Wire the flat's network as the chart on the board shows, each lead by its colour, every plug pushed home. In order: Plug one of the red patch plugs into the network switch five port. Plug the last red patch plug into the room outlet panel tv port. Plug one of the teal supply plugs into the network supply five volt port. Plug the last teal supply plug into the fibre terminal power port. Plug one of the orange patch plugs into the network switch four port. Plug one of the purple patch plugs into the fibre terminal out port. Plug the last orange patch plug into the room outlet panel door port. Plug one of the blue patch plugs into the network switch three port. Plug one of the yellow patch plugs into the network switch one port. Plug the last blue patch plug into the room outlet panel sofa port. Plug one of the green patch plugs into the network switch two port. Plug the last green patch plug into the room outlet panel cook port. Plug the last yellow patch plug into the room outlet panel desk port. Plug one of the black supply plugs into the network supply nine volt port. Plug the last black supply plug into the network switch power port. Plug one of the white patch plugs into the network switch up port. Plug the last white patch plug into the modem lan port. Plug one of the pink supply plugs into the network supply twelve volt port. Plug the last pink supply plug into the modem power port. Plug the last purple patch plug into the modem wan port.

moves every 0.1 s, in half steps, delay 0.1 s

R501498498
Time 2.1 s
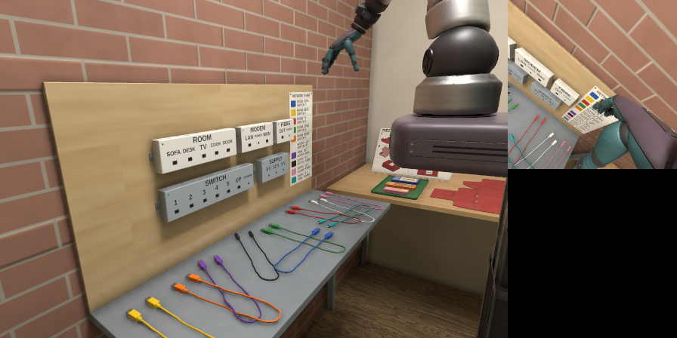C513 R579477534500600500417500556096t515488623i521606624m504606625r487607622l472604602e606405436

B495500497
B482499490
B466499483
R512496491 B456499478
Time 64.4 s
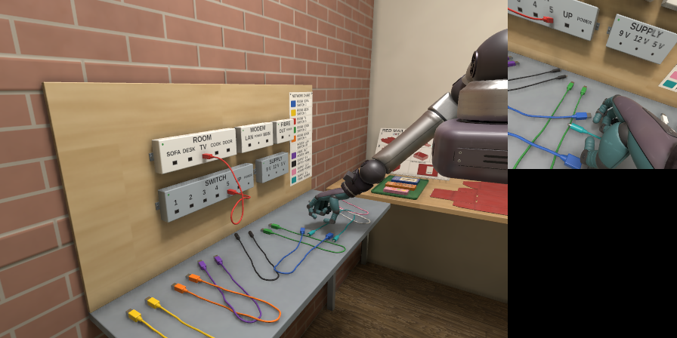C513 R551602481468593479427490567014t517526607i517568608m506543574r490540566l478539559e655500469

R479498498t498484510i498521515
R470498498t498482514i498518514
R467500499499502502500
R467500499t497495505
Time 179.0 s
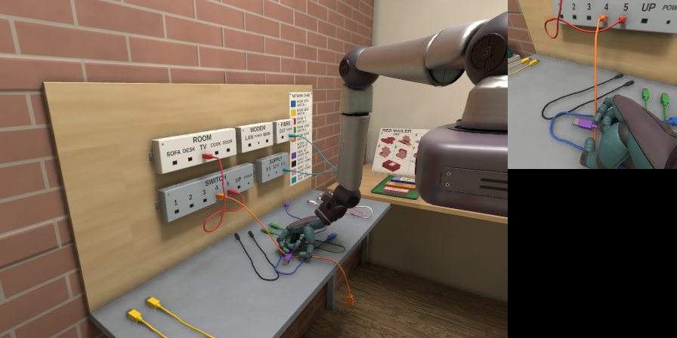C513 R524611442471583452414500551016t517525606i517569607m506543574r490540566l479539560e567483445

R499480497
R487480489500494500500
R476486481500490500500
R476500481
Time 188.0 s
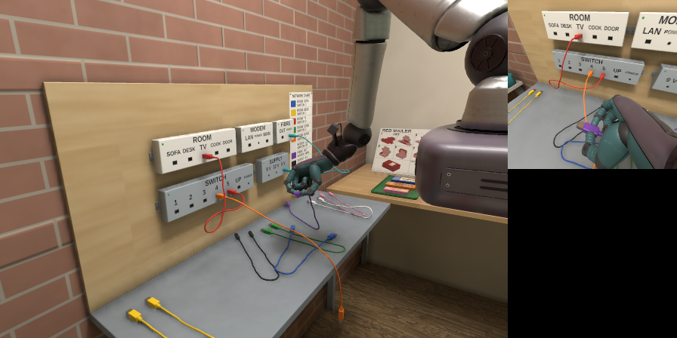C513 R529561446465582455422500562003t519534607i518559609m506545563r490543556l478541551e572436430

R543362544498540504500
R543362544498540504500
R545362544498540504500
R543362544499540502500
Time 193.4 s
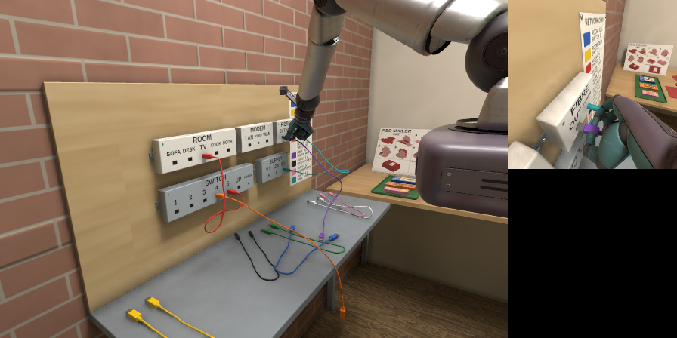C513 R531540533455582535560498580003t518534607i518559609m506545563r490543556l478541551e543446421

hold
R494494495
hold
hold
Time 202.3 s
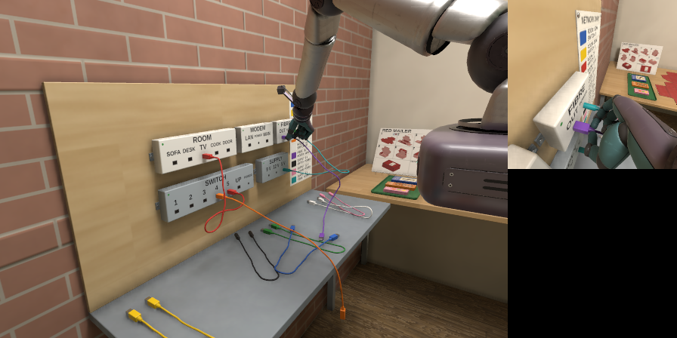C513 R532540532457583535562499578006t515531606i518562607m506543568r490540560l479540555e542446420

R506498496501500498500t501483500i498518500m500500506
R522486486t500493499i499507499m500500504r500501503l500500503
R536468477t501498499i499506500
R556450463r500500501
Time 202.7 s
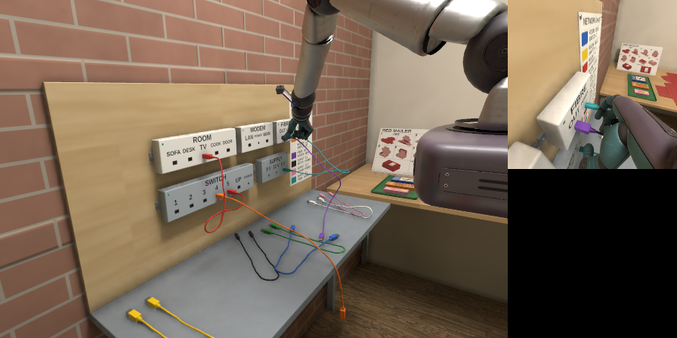C513 R533538531458583536562498578029t516516607i516578607m506543574r490540566l479539559e542444419

R571440446i500500501
R591442429i500498500
R605450418i500498500
R615456411
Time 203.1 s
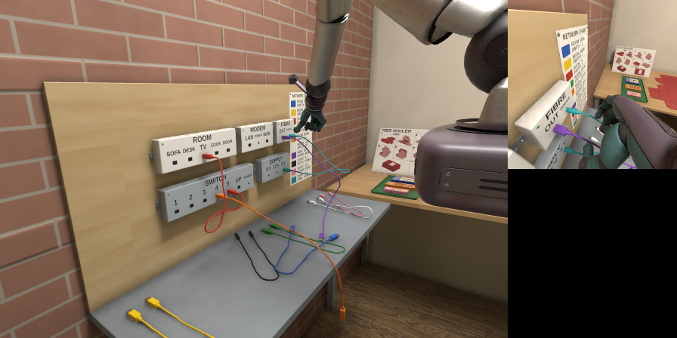C513 R546530522458583536563498578029t516517607i516578607m506543574r490540566l479539559e549431413

R616460408
R614464409e566428457
R609466413e566434457
R600470420e562444459
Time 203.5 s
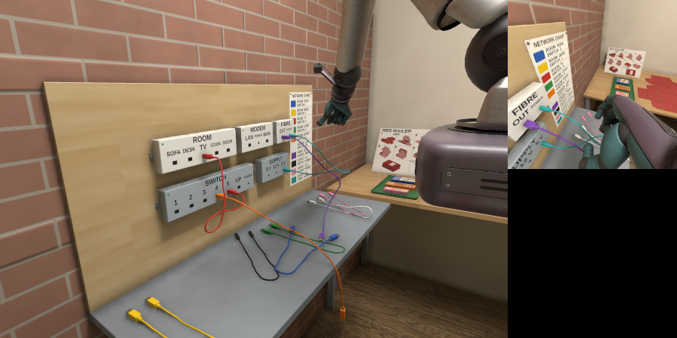C513 R564524508458583536563498578029t516517607i516577607m506543574r490540566l479539559e559420406

R588472430
R575476439
R562480450
R542488465
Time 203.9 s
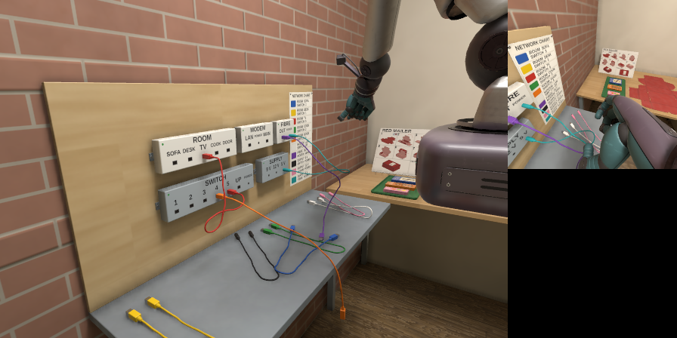C513 R576520498458583536563498578029t516517607i516577607m506543574r490540566l479539559e568413401

R523492480
hold
R504498497
hold
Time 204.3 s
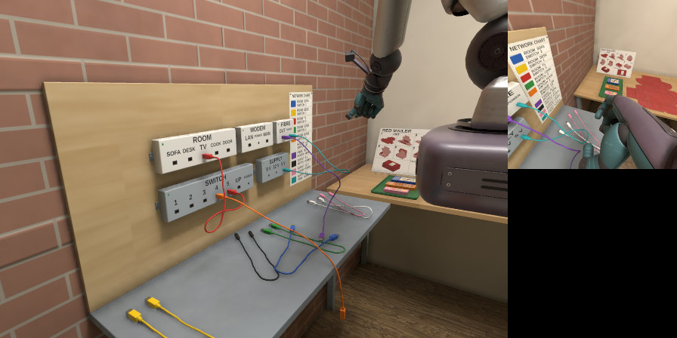C513 R579519496458583535562498578029t516517607i516577607m506543574r490540566l479539559e571411399

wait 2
Rt500499504i499503506
Rt503491512i498512514
Rt500482516i499521515
Rt498476511i501522508
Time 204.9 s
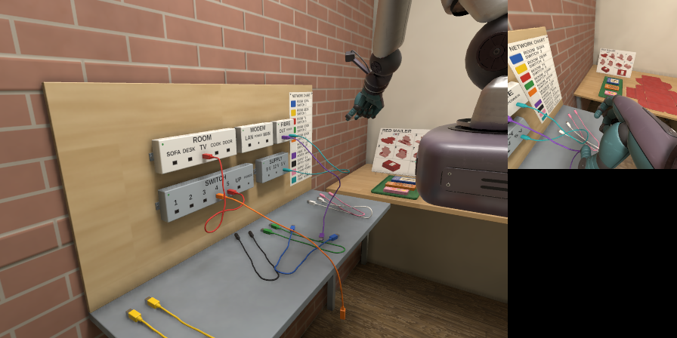C513 R579519496458583535563498578045t518507619i514592622m506543574r490540566l479539559e571411399

Rt499482504i501513502
Rt500490500i501506500
Rt499496499
hold
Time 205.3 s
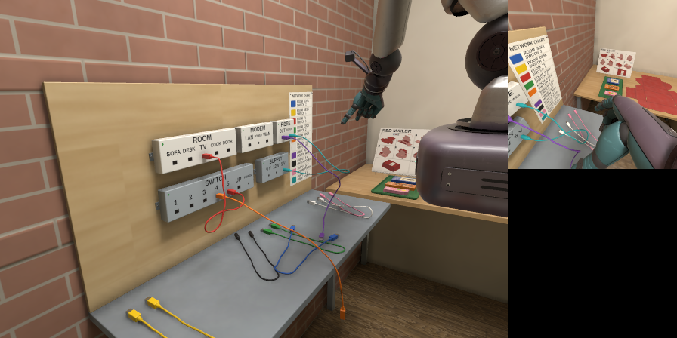C513 R579519496458583535563498578071t516489623i515606624m506543574r490540566l479539559e571411399

Rt499499500
hold
hold
R492514480498502499500t500516502i500490502
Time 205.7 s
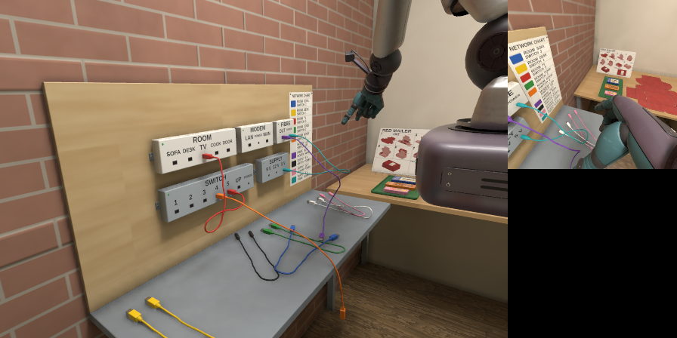C513 R579519496458583535563498578072t515488623i515606624m506543574r490540566l479539559e571411399

R481534462496502498500t500512502i500488502
R466558439491504491500t500512500i500486501
R455574424485506486500t500509500i500489500
R446584411477508478500t500509500i500489500
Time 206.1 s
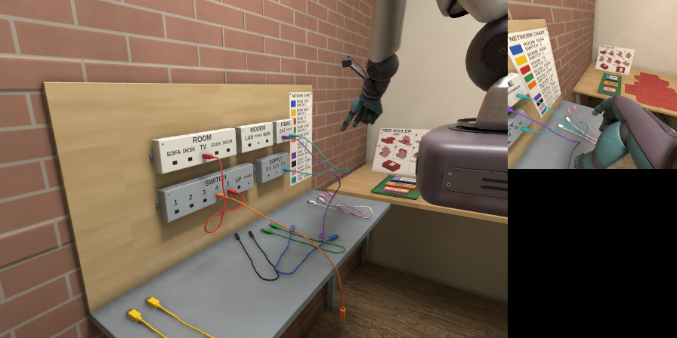C513 R575527489461586533564500577047t515504625i515589626m506543574r490540566l479539559e561414398

R442590405473510473500t500512500i500489500
R441592402468512471500t500510500i500489500
R441594402468514469500t500509500i500489500
R440594404467514468500t500508500i500489500
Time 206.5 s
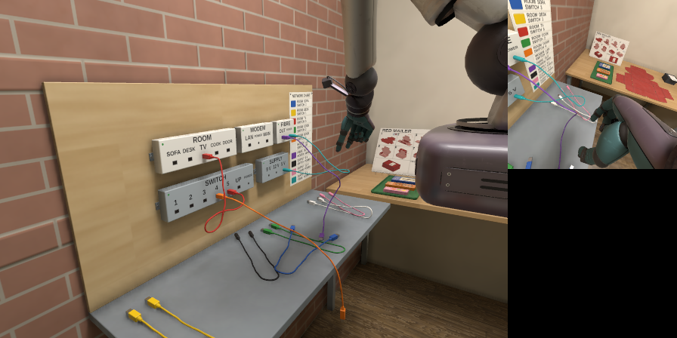C513 R566541474476595520568502573027t515517625i515575626m506543574r490540566l479539559e540424391

R440596404467514468500t500509500i500494500
R438596403466512470500t500501499i500496499e412580448
R441598402466512470500t501508498i501489498m500500498r500500498l500500499e425578457
R440598404466512470500t500503499i500496499m500501500r500500499l501500500e436578466
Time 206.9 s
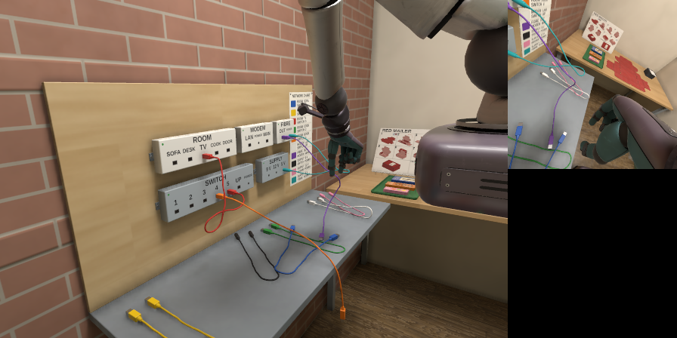C513 R557557458493600504574503567016t515523624i516566625m506543574r490540566l479539559e524437382

R442600405466512470500t501511498i501491498m500500498r500500498l500500499e443582476
R444604410466514470500t500500501i499505501m500500501r500500501l500500501e448588488
R448610419468512471500t500503500i500498500m499500500r500500501l500500499e454596504
R464614442469512472500t499496501i499506501m500500501l500500501
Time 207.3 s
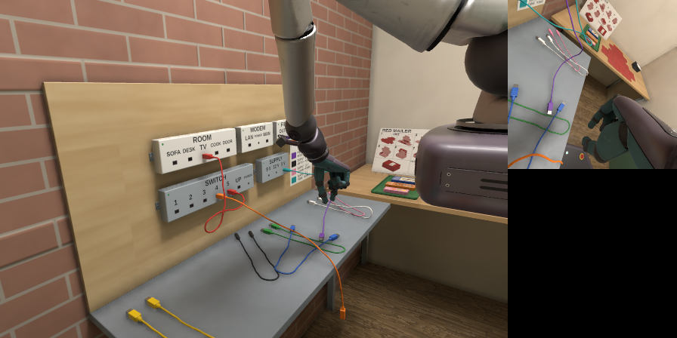C513 R548573444509599486579502562009t516529624i516563625m506543574r490540566l478539559e515450379

R477618464474510476500m500500501
R491612482479508483500
R497600492486504488500
R502582496
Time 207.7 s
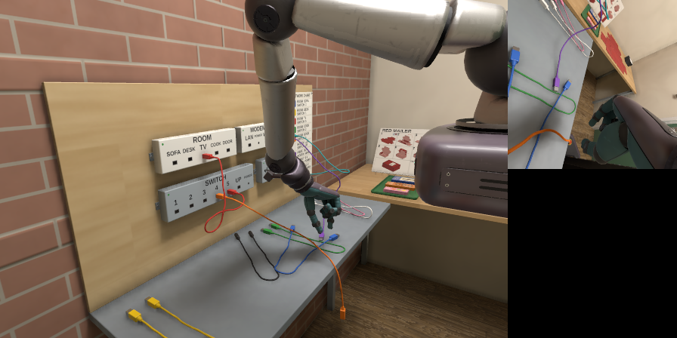C513 R545590439519595474582500558013t515527624i515567625m506544574r490540566l478539560e511467385

R503566499496502498500
R503544499
hold
hold
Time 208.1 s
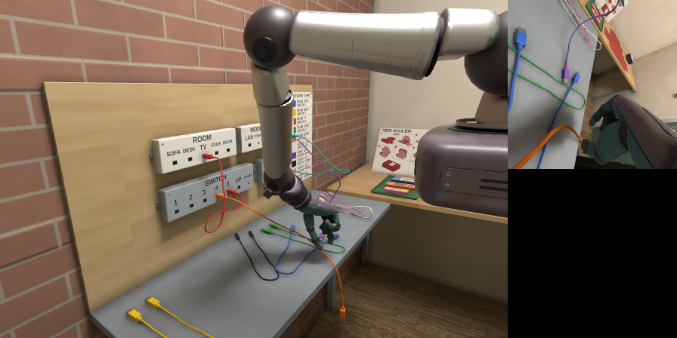C513 R545599438520594472582500557014t515526624i515567625m506544574r490540566l478539560e510475387

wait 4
R504498502
hold
hold
R507502495509494509500
R511504487519488516500
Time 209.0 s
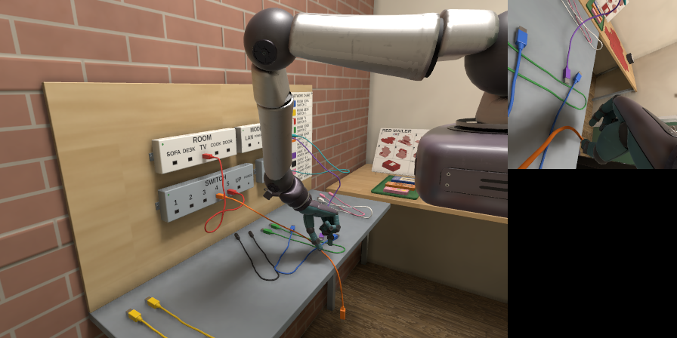C513 R545599439520594472582500557014t515526624i515567625m506544574r490540566l478539560e510475387

R512508479527484522500
R511508477532482527500
R511510478532482529500
R511512481532480529500
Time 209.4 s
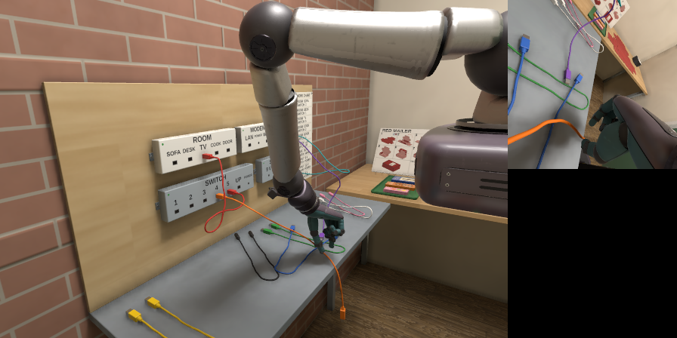C513 R546600436510599486577501564014t515526624i515567625m506544574r490540566l478539560e507475377

R511518487531482527500
R509522491528484525500
R504528495521488517500
R504528497
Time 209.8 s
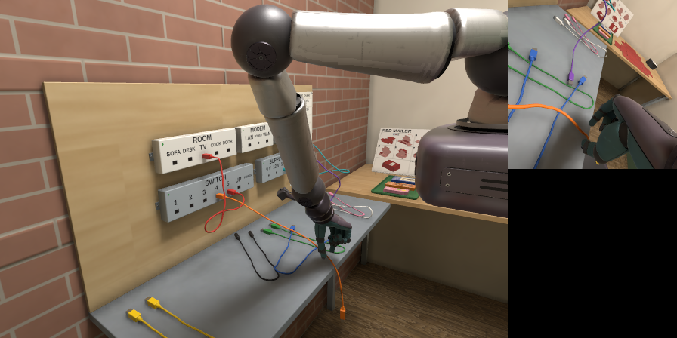C513 R547603435498600501571500570014t515526624i515567625m506544574r490540566l478539560e506480368

R502522501
R502514501
hold
hold
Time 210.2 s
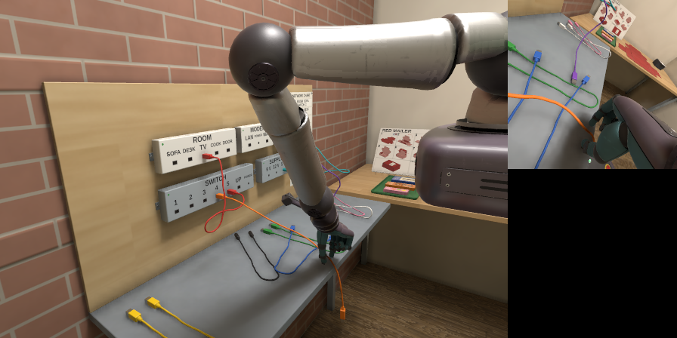C513 R547607435494600506569499572014t515526624i515567625m506544574r490540566l478539560e505486364

hold
hold
Rt500505500i500496500
hold
Ri500496500
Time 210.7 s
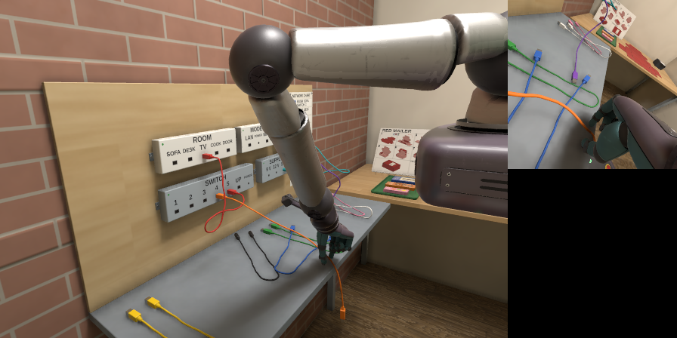C513 R547607435494600506569499572009t515530624i516564625m506543574r490540566l478539560e505486364

Rt500504500i500496500
Ri500496500
Rt500504500i500496500
Rt500504500i501496500
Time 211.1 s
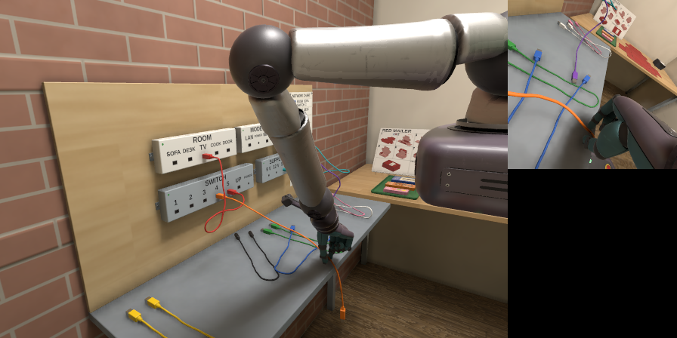C513 R547607435494600506569499572002t515534624i516559625m506543574r490540566l478539560e505486364

Rt500504500i501496500
Rt500504500i501496500
Rt500504500i500496500
Rt500504500i500496500
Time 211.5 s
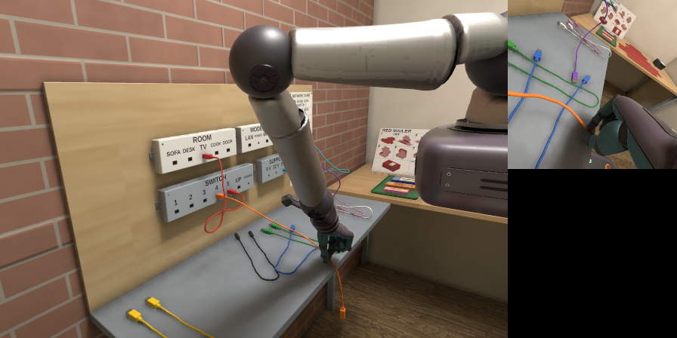C513 R547607435494600506569499572000t515539624i517555626m506543574r490540566l478539560e505486364

Rt500504500i500495500
Rt500505500i501495499
Rt500506500i501495499
Ri501494498
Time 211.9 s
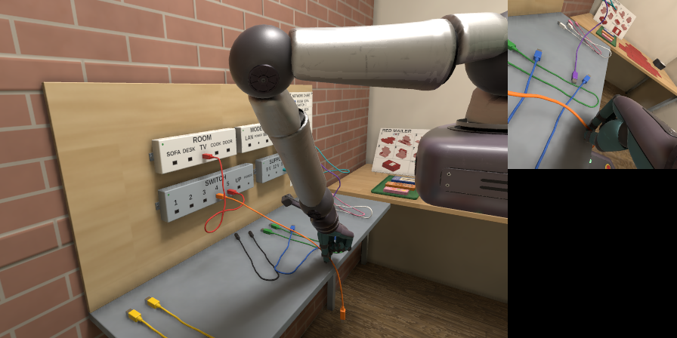C513 R547607435494600506569499572000t515541625i517553626m506543574r490540566l478539560e505486364

Rt500506498i501494498
Rt501514494i502485494m500500498r500500498l501500498
Rt502524491i504476490m500500497r500500497
Rt502527489i505474488m500500497r500500497l501500497
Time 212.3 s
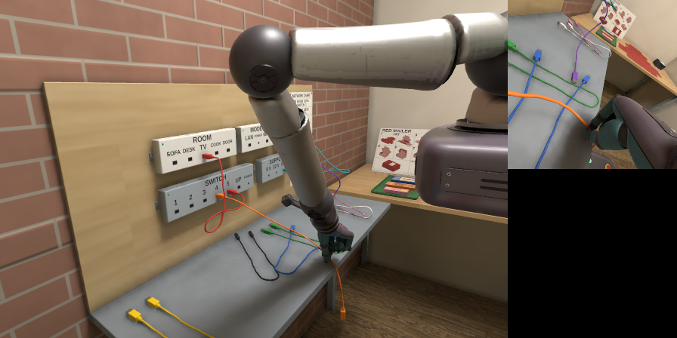C513 R547607435494600506569499572000t515542625i516552626m506544573r490540564l479539558e505486364

Rm500500497r500500497
Rm500500497r500500497l501500497
R503492499m500500497r500500497
R502478501m500500497r500500497l500500498
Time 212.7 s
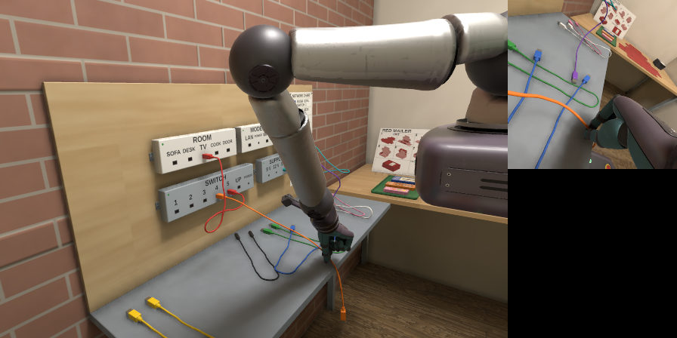C513 R547607435494600506569499572000t516542625i517552626m506544569r490540561l479539555e505486364

R500456500m500500497r500501497l500500498
R496434500m500500497l500501498
R490416497498504499500m500500497r500501498l500501498
R485406495495516497500
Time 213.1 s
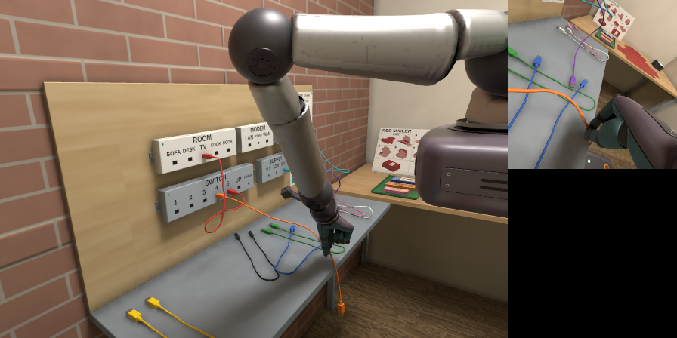C513 R546599435494600506569499572000t516542625i517552626m506544565r491541558l479540552e505477363

R483408494492526494500m500501498r499501499l500501499
R479418492488536492500e522406513
R478430491487542489500m500501499r499501499l500501499e522422520
R476438490485546490500r500502499e521436526
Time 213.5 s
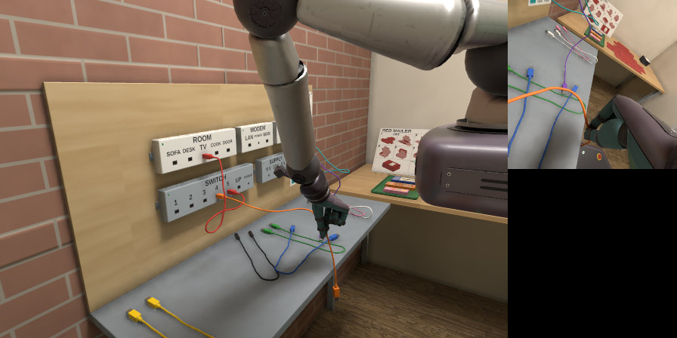C513 R543586433498600502580500560000t516542625i517552626m506545563r490542556l478541551e508462364

R472444489483546489500e518448527
R469448485482546491500
R466452483481546493500
R462454481481546493500
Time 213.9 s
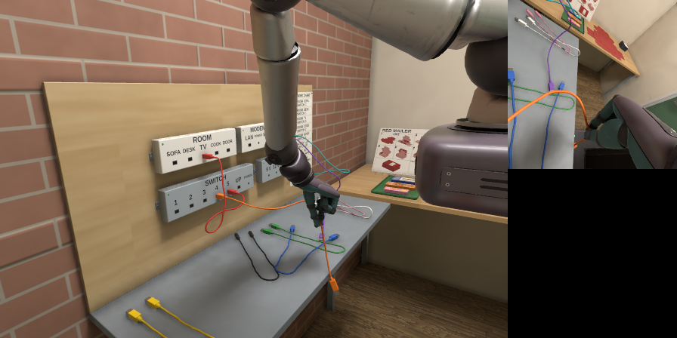C513 R538577431503600493592500538000t516542625i517552626m506545563r490543556l478541551e511455368

R462458481480546495500
R460460478482546496500
R460464478481546497500
R456466476480546499500
